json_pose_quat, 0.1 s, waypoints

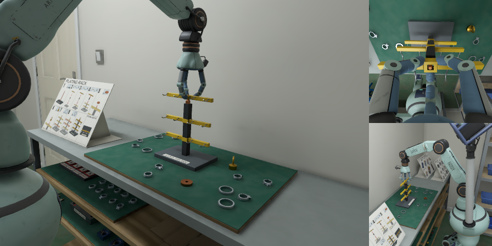R 531 -51 253, 0 1 -100, -48 -88 -1, 24, tips 0 -20 145, 18 10 145, -17 9 145. Base. Camera -156 -604 356, 75 62 -23, 64 -76 4
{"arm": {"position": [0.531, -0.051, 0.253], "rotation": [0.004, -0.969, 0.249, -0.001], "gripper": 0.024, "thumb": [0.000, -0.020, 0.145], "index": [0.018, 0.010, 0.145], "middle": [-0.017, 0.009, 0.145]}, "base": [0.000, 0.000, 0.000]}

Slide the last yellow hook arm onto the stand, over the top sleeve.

{"arm": {"position": [0.531, -0.051, 0.248], "rotation": [-0.005, -0.971, 0.239, 0.002], "gripper": 0.010, "thumb": [0.000, 0.002, 0.133], "index": [-0.009, -0.007, 0.125], "middle": [0.010, -0.005, 0.126]}}
